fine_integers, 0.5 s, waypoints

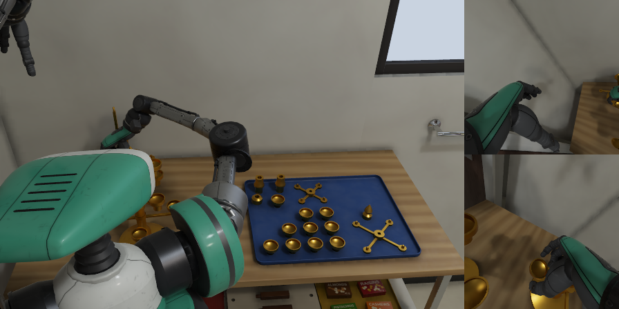R 616 -206 134, -17 10 -98, 51 86 0, 36, tips 15 11 124, 15 82 126, 7 43 74, -10 40 66, -22 39 59. L 478 -4 586, 11 3 -99, -95 -28 -12, 96, tips 15 12 123, 21 -106 124, 4 -106 125, -13 -107 122, -28 -104 102. Base. Camera -484 89 967, 68 -44 -58, -54 -84 1
61608,-20649,13355,-7737,-28425,-715,3624,1488,1130,12448,1514,8188,12552,662,4320,7370,-978,4009,6584,-2160,3947,5924,47810,-379,58639,-24413,18213,-1053,9600,1510,1199,12309,2108,-10568,12422,398,-10623,12529,-1253,-10688,12155,-2812,-10443,10219,0,0,0

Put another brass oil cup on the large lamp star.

59484,-23570,17278,-8956,-28583,-564,3622,1485,1105,12450,1517,8209,12554,662,4319,7379,-979,4017,6580,-2141,3951,5935,47808,-389,58641,-24412,18213,-1054,9600,1510,1199,12309,2108,-10568,12422,398,-10623,12529,-1253,-10688,12155,-2812,-10443,10219,-4,23,2
